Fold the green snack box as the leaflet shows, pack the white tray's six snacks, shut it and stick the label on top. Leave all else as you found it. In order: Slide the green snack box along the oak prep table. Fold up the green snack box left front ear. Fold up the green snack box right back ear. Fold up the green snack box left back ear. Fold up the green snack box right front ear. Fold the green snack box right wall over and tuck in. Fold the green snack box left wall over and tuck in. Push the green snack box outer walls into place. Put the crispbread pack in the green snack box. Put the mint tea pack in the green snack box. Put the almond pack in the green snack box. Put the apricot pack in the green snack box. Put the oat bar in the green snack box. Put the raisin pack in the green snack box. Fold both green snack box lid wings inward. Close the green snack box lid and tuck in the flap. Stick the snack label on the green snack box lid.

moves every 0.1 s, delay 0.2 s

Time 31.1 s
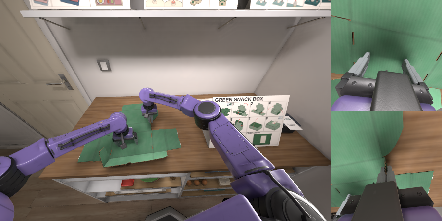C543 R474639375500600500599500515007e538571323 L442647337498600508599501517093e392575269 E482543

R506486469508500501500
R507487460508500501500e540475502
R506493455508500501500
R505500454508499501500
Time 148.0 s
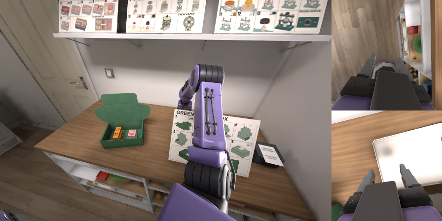C536 R537631422506596528597500477072e534530338 L391612258471594518552500585060e394559165 E441536

R574500506500506499500e512517510
R574499506500506500500e512520511
R574500505501506500500e513524512
R573499505501505500500e516528513
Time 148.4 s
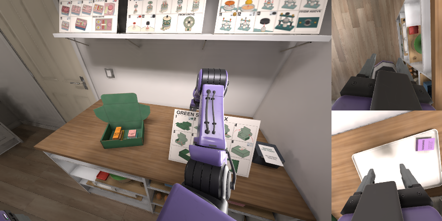C536 R561631424508596527596500471072e539534340 L391612258471594518552500585060e394559165 E441536

R573500505501505499500e520533513
R569499505500505499500e524536511
R550500504e519528507
R528500502
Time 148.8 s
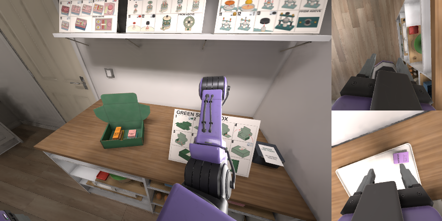C536 R585631426510596527594500465072e544542344 L391612258471594518552500585060e394559165 E441536

hold
hold
hold
hold
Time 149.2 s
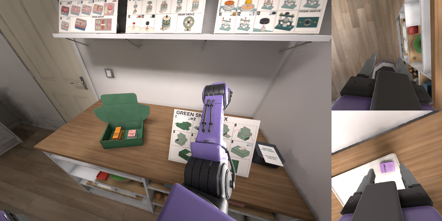C536 R598631427511596526592500462072e549550346 L391612258470594518552500585060e394559165 E441536

R500500500
R499503500500500500494
R497522499
R494542497500501500500
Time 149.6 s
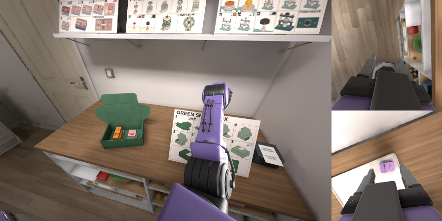C536 R598631427511596527592500462072e549550346 L391612258470594518552500585060e394559165 E441536

R495550497
R497543498
R499526500
R499512499501500500500
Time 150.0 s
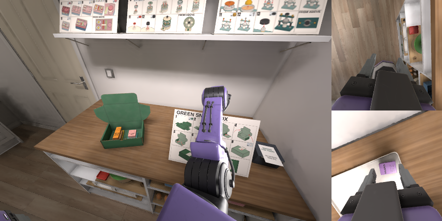C536 R597643426512596526592500461066e550556348 L391612258471594518552500585060e394559165 E441536

hold
hold
R500499500
R500500500500500500484
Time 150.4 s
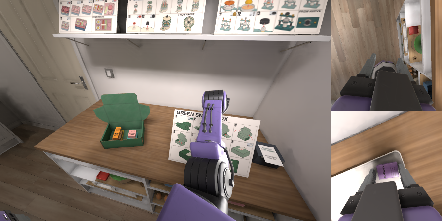C536 R597648426512596527592500461066e550557348 L391612258470594518552500585060e394559165 E441536

hold
R500500500
hold
R500496500
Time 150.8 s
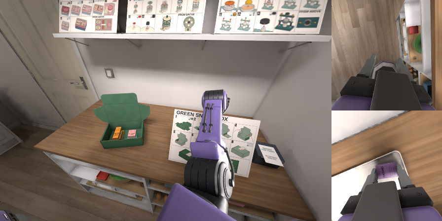C536 R597648426512596527592500461055e550557348 L391612258471594518552500585060e394559165 E441536

R497477500
R490458499500499500500
R472453498500498500500
R452461496500496500500
R436473495499494500500
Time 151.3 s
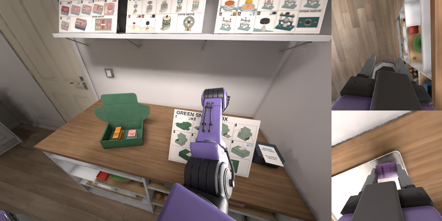C536 R596643426512596527592500461055e548553347 L391612258470594518552500585060e393559165 E441536

R429482495499493500500
R427486495499493501500
R427487495499493501500
R426486494499494501500
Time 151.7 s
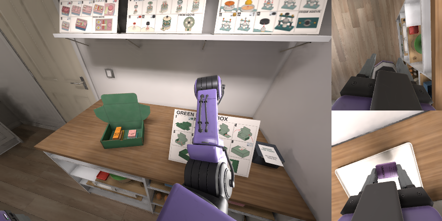C536 R579632425511595528594500466055e537540344 L391612258470594518552500585060e394559166 E441536

R426486494500494500500
R426486494500494500500
R426486495500493500500
R426487495499493500500
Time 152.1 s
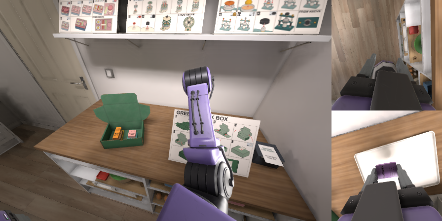C536 R552627423508595529596500474055e521531339 L391612258470594518552500585060e394559166 E441536

R427487494499493500500e461493483
R428488489499493500500e462493481
R429490483500493501500e464492477
R432493474500493501500e467489473
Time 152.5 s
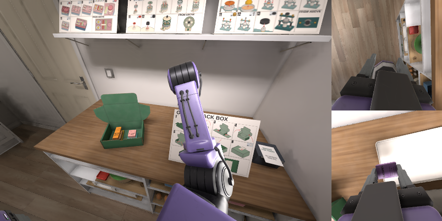C536 R531623422507596529598499480055e512528335 L391612258470594518552500585060e394559165 E441536

R436496466500493501500
R440499458500494500500
R443501453499494500500
R445503451499494500500
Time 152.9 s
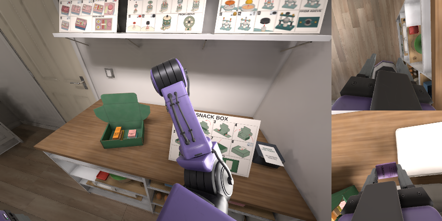C536 R509620414504595529599500488055e500524326 L391612258471594518552500585060e394559165 E441536

R446504450499493500500
R444504453499493500500
R442504457500493500500
R437504464500494500500
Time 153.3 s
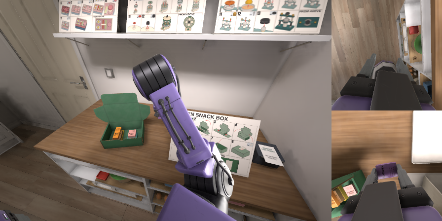C536 R490620399502596530600500495055e492520314 L391612258471594518552500585060e394559166 E441536

R433504471500494501500
R429505479499493501500
R428505485499493501500e473519487
R427505488499493500500
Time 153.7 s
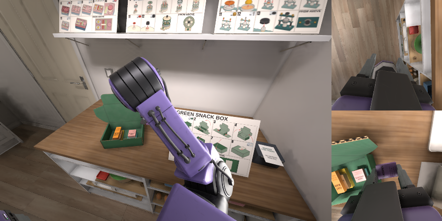C536 R471622386500595530600499502055e483521303 L391612258470594518552500585060e394559166 E441536

R431504489500494500500
R449503491e486514498
Re495506501
R491500498500499501500
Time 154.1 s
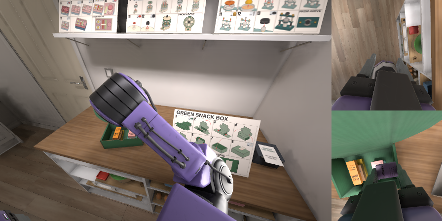C536 R447623382498596529600499509055e475528298 L391612258470594518552500585060e394559165 E441536

hold
hold
hold
R500521500
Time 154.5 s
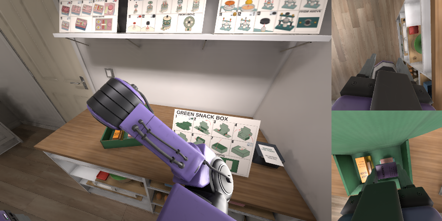C536 R440624380497596529599500511055e473529299 L391612258471594518552500585060e394559166 E441536

R500539500
R501547500
R500537501
R500522501
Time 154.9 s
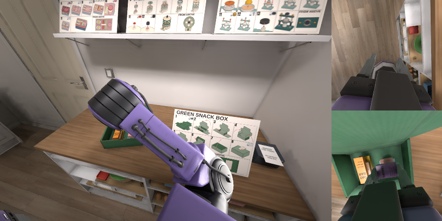C536 R440628380497596529599500511055e472531301 L391612258471594518552500585060e394559166 E441536

hold
hold
hold
hold
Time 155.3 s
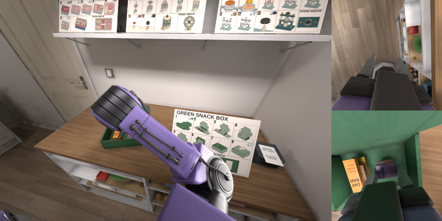C536 R440638381497596529599500511055e470535303 L391612258471594518552500585060e394559165 E441536

R500501500500500500515
R500501500500500500512
hold
hold
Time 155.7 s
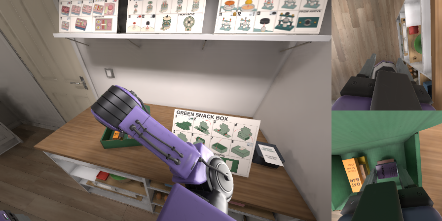C536 R440638380497596529599500511067e470535303 L391612258471594518552500585060e394559166 E441536

R500496500
R500482500
R501464498500499500500
R502452493499496499500e512477482
R503448486498492498500e518471482
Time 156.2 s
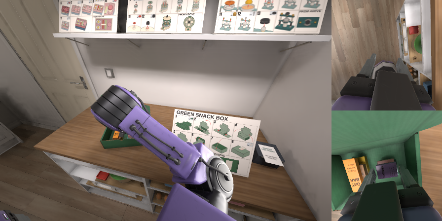C536 R440637380497596529599500511067e470535303 L391612258471594518552500585060e394559165 E441536

R504449479496488496500e523469483
R504454475496486495500e526469484
R504468480496489496500e519479488
R503483488e511489493
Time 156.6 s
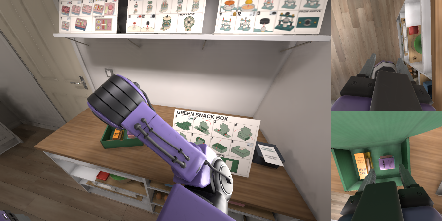C536 R441621377496596527598499518067e476526298 L391612258471594518552500585060e394559166 E441536

hold
R500499499
hold
hold
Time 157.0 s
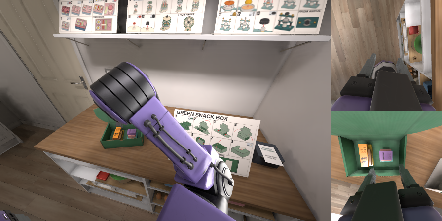C536 R442613372497597524596496528067e480521295 L391612258471594518552500585060e394559166 E441536

hold
hold
R500499499
hold
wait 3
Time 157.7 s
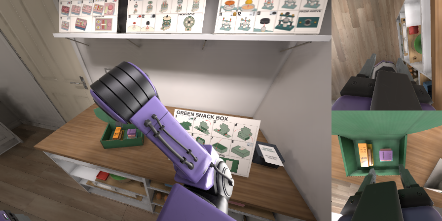C536 R442613372497597524596496528067e481521294 L391612258471594518552500585060e394559166 E441536

R499502497499499499500
R496506489497496498500e503498504
R491511476494493497500e507496508
R485514461491489496500e512493512
R480514447488484495500e516492516
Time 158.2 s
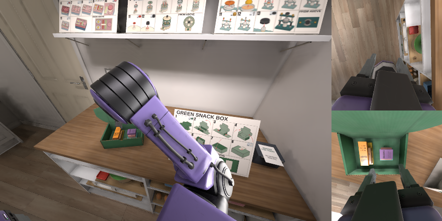C536 R441614370498598522595495530067e481521294 L391612258471594518552500585060e394559166 E441536

R474509436488479495500e520491519
R469499430489475496500e524491522
R466486427492473498500e527490523
R463473429496472501500e529491524
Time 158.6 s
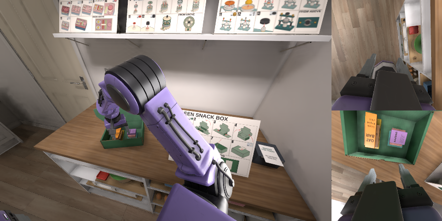C536 R434618353501599510588495547067e485518299 L391612258471594518552500585060e394559165 E441536

R463461435500472505500e530492523
R464452443503474508500e530494522
R468448453505477510500e528495519
R474450463505482511500e524496516
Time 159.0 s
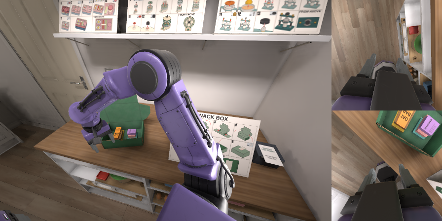C536 R423610330497600506569498572067e494515306 L391612258471594518552500585060e394559166 E441536

R481458474505487510500e518498512
R488471483503492507500e512499508
hold
R497494497
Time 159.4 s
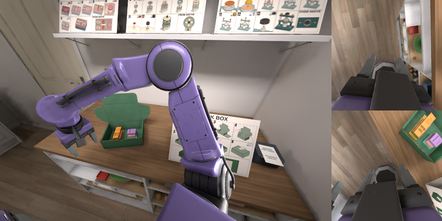C536 R415594318484598510553500585067e502514311 L391612258471594518552500585060e394559166 E441536

hold
hold
hold
hold
